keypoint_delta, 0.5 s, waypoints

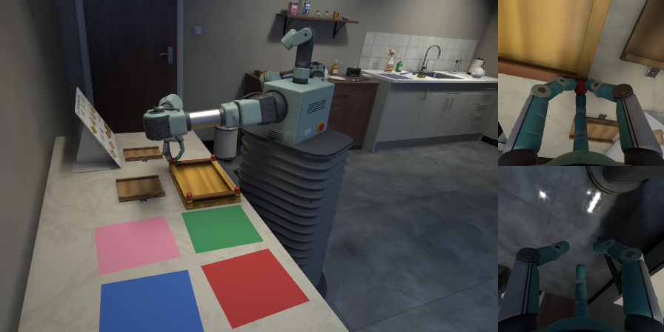R 135 573 1800, 0 100 0, -93 0 -36, 42, tips 0 -29 147, 25 15 146, -25 14 147. L -284 627 1344, 0 100 0, -40 0 -92, 16, tips 0 16 146, 14 -8 146, -14 -8 146. Base. Camera 693, 4 43 90, 100 -9 0

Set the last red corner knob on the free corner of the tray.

R500500500495500498504499500t500500500i500500500m500500500 L500502499498501495503500507t500504500i502499500m498499500 B500500500
